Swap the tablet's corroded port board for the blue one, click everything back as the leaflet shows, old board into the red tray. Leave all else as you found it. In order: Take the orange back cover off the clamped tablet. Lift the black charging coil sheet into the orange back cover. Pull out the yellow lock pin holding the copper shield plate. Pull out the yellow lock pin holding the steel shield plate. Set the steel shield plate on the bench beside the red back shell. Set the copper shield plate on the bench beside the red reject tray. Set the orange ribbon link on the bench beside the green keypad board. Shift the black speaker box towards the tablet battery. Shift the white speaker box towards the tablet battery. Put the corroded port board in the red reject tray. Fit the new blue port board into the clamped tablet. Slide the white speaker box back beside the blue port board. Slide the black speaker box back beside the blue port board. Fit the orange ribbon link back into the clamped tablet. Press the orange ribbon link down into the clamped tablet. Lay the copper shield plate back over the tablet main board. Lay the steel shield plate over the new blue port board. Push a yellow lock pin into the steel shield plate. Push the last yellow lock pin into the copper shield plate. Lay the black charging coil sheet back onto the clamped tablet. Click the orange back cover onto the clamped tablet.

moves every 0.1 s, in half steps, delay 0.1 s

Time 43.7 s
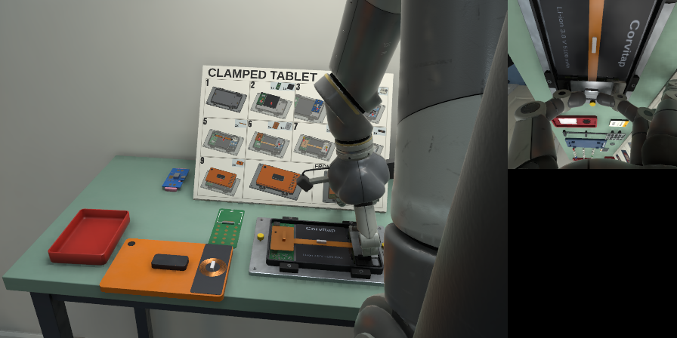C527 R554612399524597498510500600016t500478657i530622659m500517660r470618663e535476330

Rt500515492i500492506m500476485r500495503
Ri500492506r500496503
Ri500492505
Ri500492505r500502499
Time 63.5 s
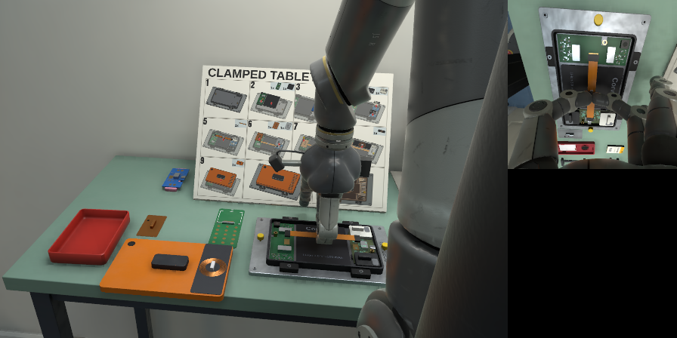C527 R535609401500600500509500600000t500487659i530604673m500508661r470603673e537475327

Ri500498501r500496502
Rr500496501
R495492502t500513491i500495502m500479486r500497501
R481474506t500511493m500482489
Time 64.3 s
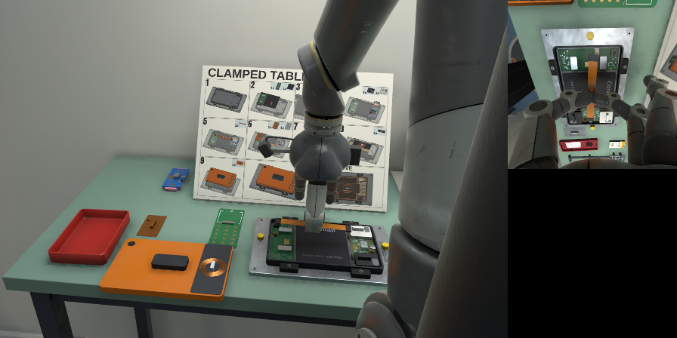C527 R529604403501600501521499598000t500487659i530596676m500508661r470595676e536475325

R435502521503548497500
R432500520503548497500m500488493
R433500522505548496500t500507495
R433500522505548496500
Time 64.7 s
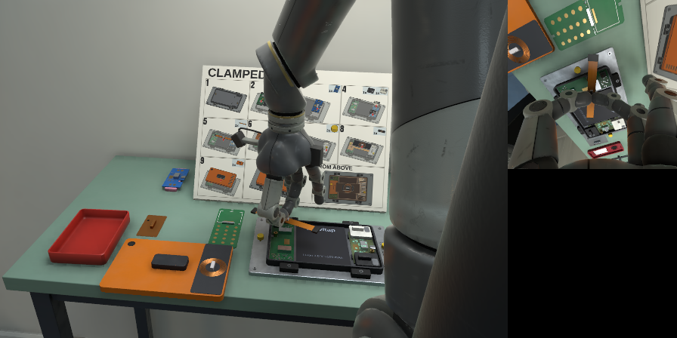C527 R516605407505600502555496584000t500487659i530595676m500508661r470594676e531476329

R433500522505550496500
R433500522505550498500
R435500521505548498500
R436500523503548497500
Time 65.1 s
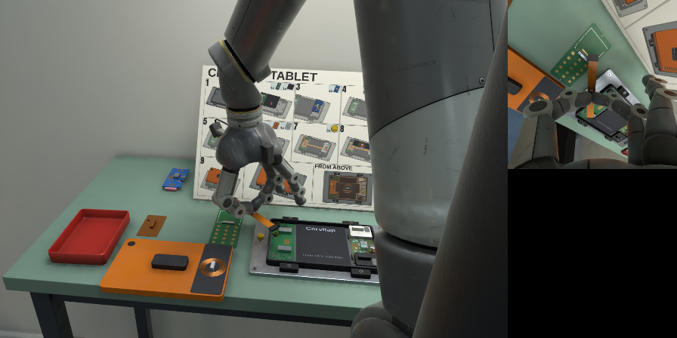C527 R501605412509600502582491557000t500487659i530595676m500508661r470594676e524479335

R433500522503548497500
R433500522505548496500
R439500521505548496500
R447502518505548498500
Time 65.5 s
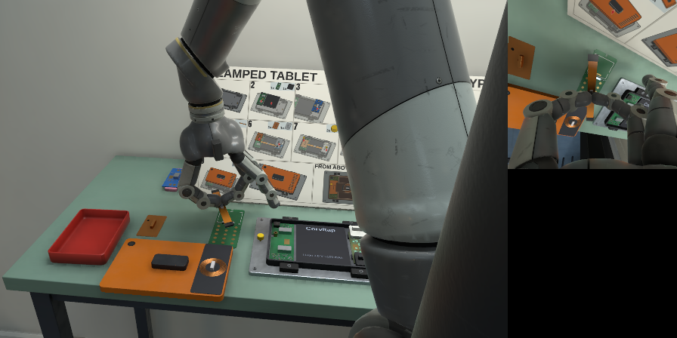C527 R486604417513599501596487523000t500487659i530595676m500508661r470594676e514484341

R455510516504540498500
R459524512502526499500e471526528
R471540509502514499500e477526528
R489550505
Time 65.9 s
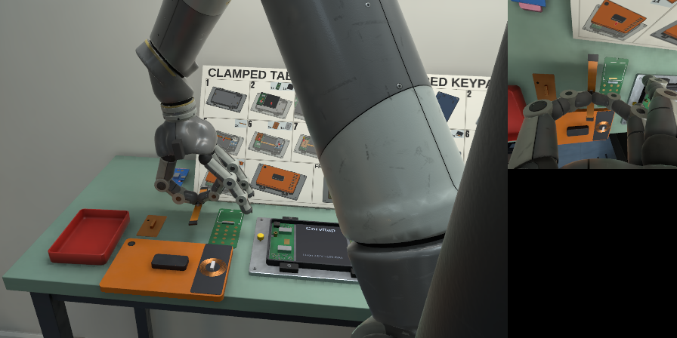C527 R475607420515599499599485493000t500487659i530595676m500508661r470594676e506489346

R498544501
R500532500
R500518500500500500500
R500508500
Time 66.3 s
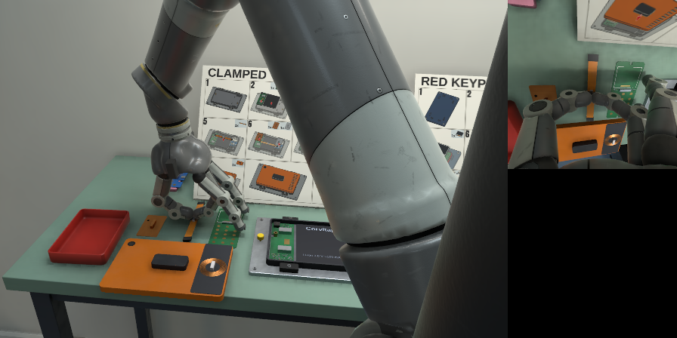C527 R474616421516599499598484491000t500487659i530595676m500508661r470594676e503493350

Rt500507496m500488493
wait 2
Rt500503498m500494496
R500502500t500500499m500499500
Rt500498500m500501500
Rt500497500m500503500
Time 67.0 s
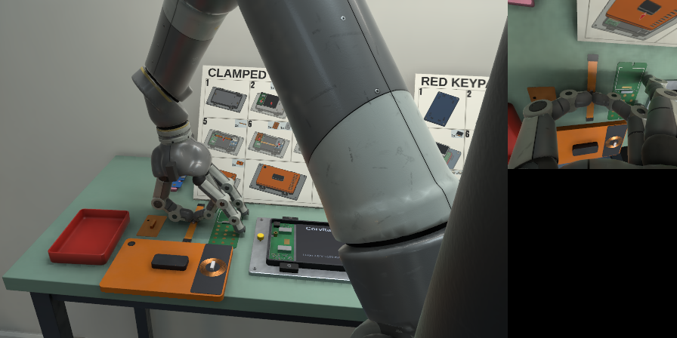C527 R474617421516599499598484491000t500487658i530595676m500508661r470594676e503493351

Rt500491500i500512494m500511500r500513494
Rt500488500i500519489m500515499r500517491
Rt500491500i500520488m500512499r500517490
Ri500516489r500515489
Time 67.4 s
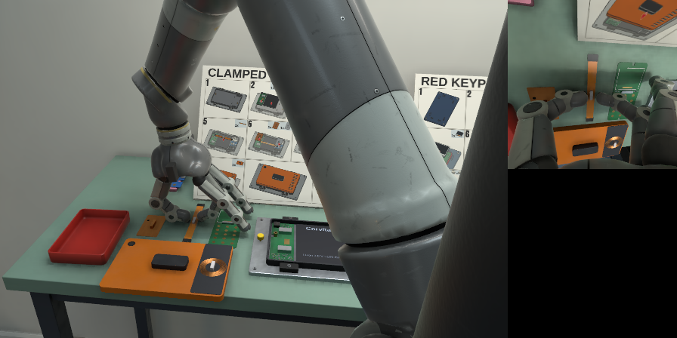C527 R474617421516599499598484491017t500478658i530608670m500519661r470607670e503494351

Ri500513491m500502500r500514489
Ri500509493r500511492
hold
Rr500503498
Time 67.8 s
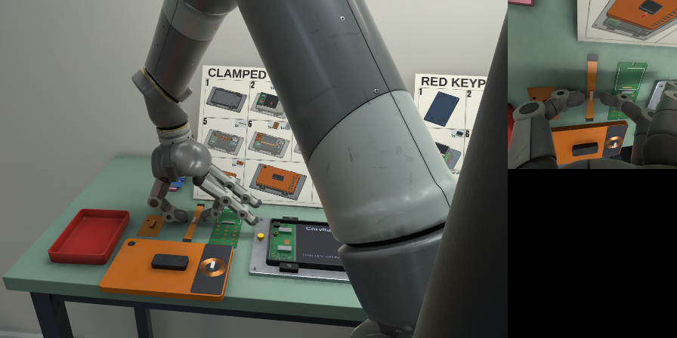C527 R474617421516599499598484491024t500475658i530623658m500523660r470623658e503494351

Ri500501499
hold
R500492500
R500480500
R504462498i500502498
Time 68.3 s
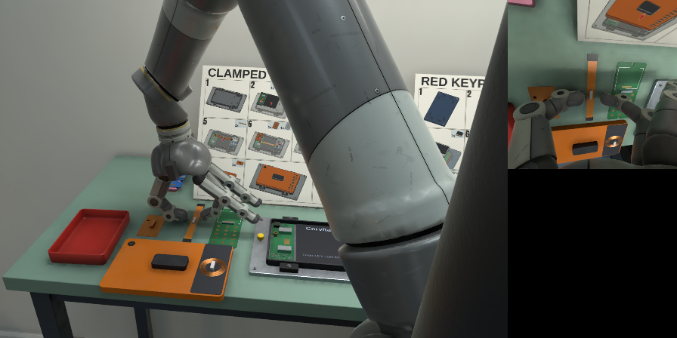C527 R474616421516599499598484491025t500475658i530623658m500523660r470625657e503493350

R509446496
R532452488501500502500
R565474473500500504500
R589490464500500504500
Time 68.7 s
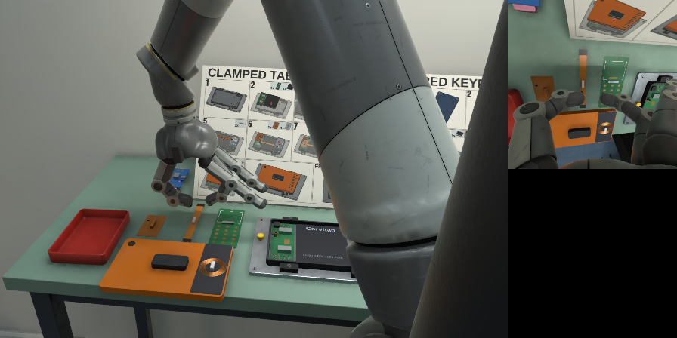C527 R479607419515599499599485491025t500475658i530623659m500523660r470625657e507489346

R596496461500500504500
R596500459500502504500
R594500460500500504500
R594500460498500505500
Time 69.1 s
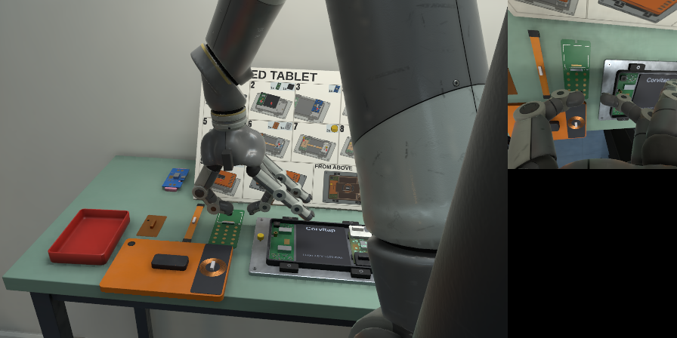C527 R500606410510599500599490490025t500475658i530623659m500523660r470625657e519481336

R596500459498500505500
R596500461500500504500
R596498461500500504500
R596498461500500504500
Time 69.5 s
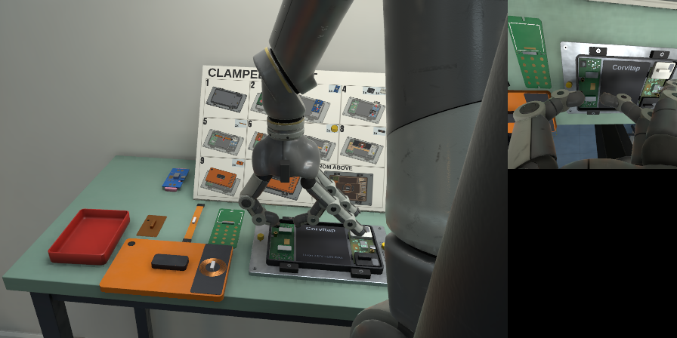C527 R521606401506600500599494491025t500475658i530623659m500523660r470625657e529476327

R596500461500502504500
R596500459500502504500
R594500460500500504500
R577508467
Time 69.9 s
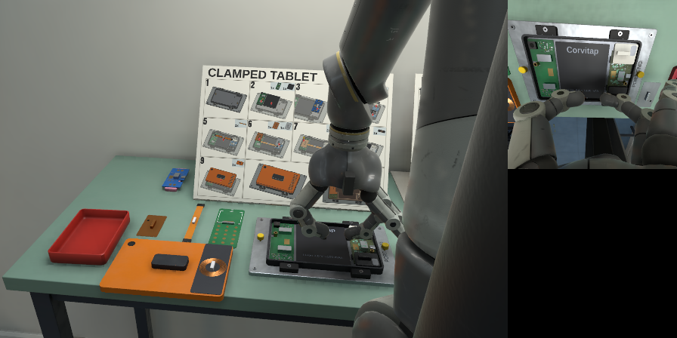C527 R542606392501600500600499490025t500475658i530623659m500523660r470625657e537473318

R552520479498500501500
R526528490
R509526496
R502516499
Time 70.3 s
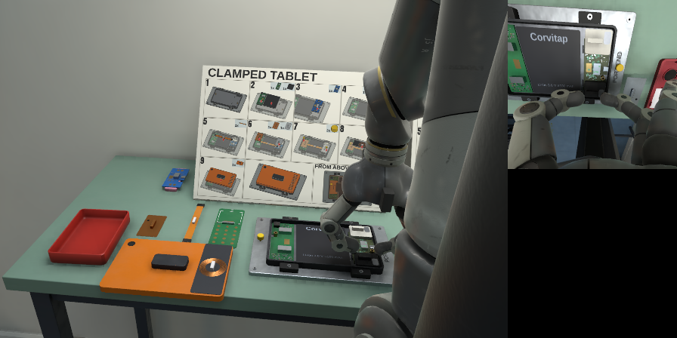C527 R552611388500600500600500491025t500475658i530623659m500523660r470625657e540473317

R500506500
hold
hold
hold
hold
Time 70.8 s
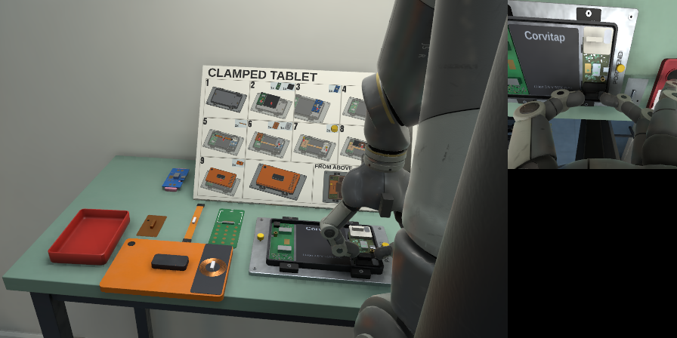C527 R552612388500600500600500490025t500475658i530623659m500523660r470625657e539474319

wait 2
Rt500505500i500502498m500495500
R499500503
Rt500505500m500495500
Rt500504500m500495500
Rt500498500m500495500
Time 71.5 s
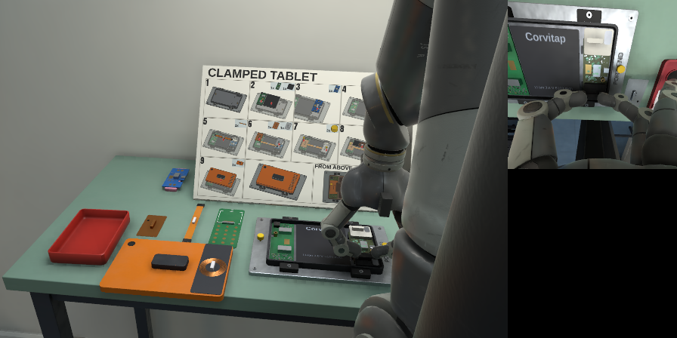C527 R551612388500600500600500490015t500479658i530622659m500518660r470625657e539474319

Rm500498500
Rt500505497i500501499m500491495r500498501
Rt500512494i500498502m500482489r500495504
Rt500516491i500494505m500475483r500492507
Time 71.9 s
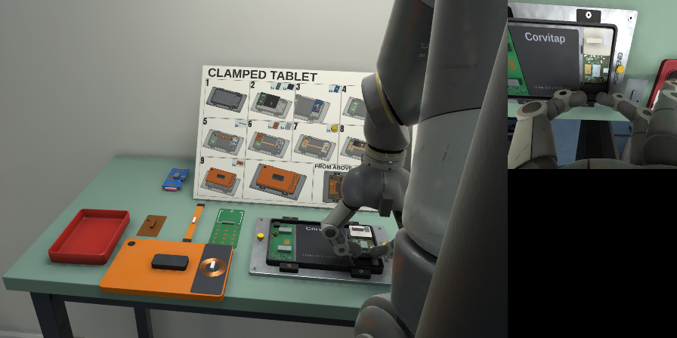C527 R552612388500600500600500490014t500479658i530621660m500516661r470622659e539474319

Ri500492506r500492506
Rt500517490i500491506m500473482r500494504
Ri500494504r500495504
Ri500498501r500493505
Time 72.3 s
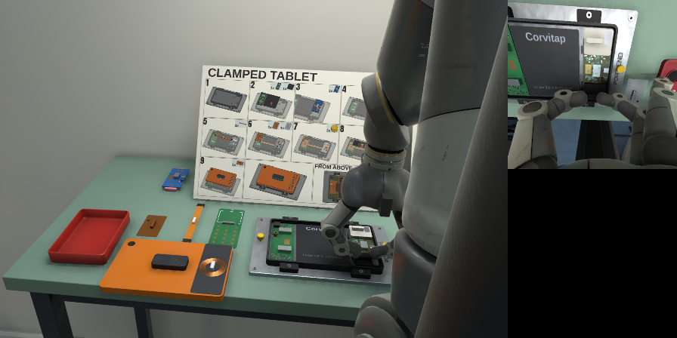C527 R551612388500600500600500490014t500479658i530608670m500517661r470611668e539474319

Ri500502499r500492505
Rr500497502
R500498500
R500496500i500502498r500499500
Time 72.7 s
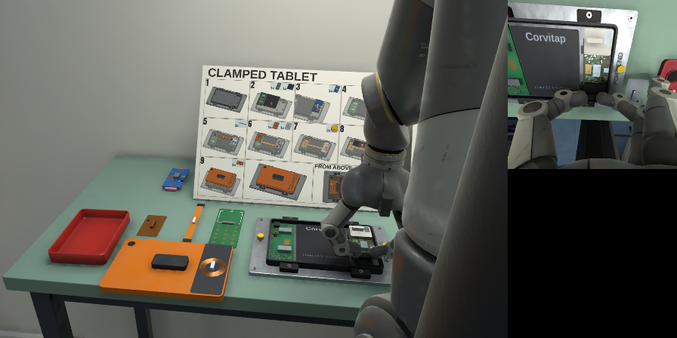C527 R551612388500600500600500490014t500480658i530607671m500517661r470605672e539474319

R500492500
R500488500
R500486500r500496502
R500480500r500495502
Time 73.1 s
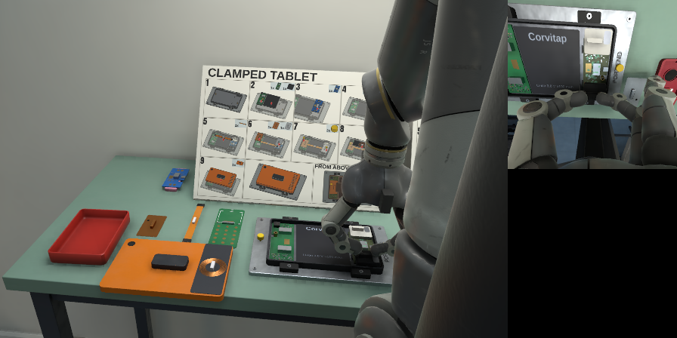C527 R551610388500600500600500490014t500480659i530602674m500517661r470603672e539473318

R500482500
R500492500r500496502
Rr500496502
hold
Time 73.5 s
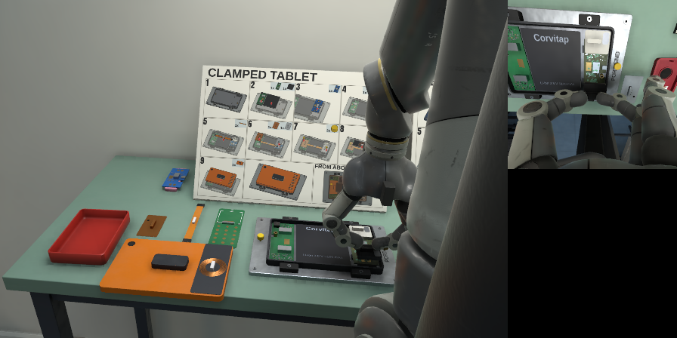C527 R551607388500600500600500490014t500480659i530602674m500517661r470598675e540473315

hold
R488494503500510500500t500514492m500478486r500498501
R475490509500520500500t500511494m500482490
R458492515501534502500t500509495m500485492
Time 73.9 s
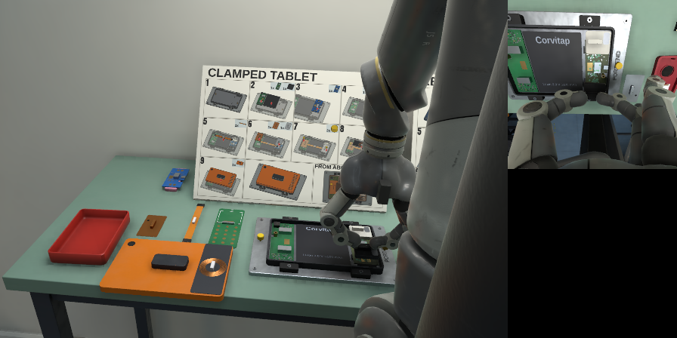C527 R550607389500600500599500485014t500480659i530602674m500517661r470595676e540473315

R447500519501542502500t500508495m500487493
R455512516500536500500t500507496m500489494
R472522511500522500500t500506496m500490494
R487524506500510500500t500506497m500491495
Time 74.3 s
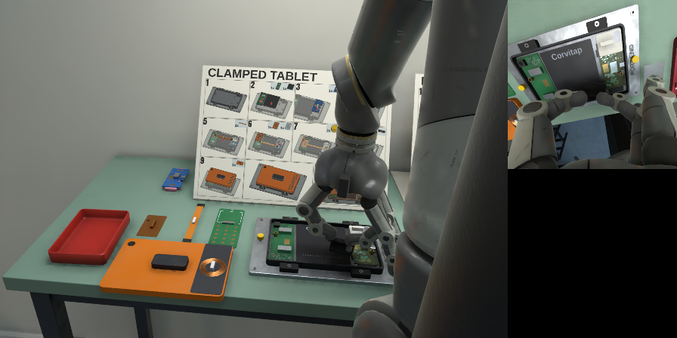C527 R540608392500600500591500459014t500479659i530602674m500516661r470594677e538473317

R496522502t500505497
R500514500
Rm500492496
hold
